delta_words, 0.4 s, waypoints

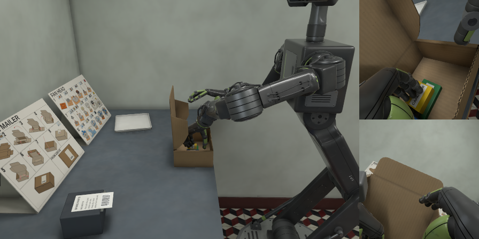R 88 411 1191, -66 69 -29, -73 -68 5, 96, tips 15 -12 123, 21 104 125, 4 107 125, -13 107 121, -28 104 102. L 72 551 1113, 15 98 12, 77 -4 -64, 50, tips 15 -14 124, 21 -79 125, 4 -79 125, -13 -80 122, -27 -81 109. Base. Camera 605, -1 36 93, 100 2 0

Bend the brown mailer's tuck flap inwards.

R left 47 up 52 away 4 tipaway 9 ccw 1 tipleft 13 close 1t500500500i500501499m500500500r500501500l499501499 L right 7 down 20 near 5 tipnear 2 tipright 3 open 7t500499500i500500500m499488505r499498500l500500500 B500500500
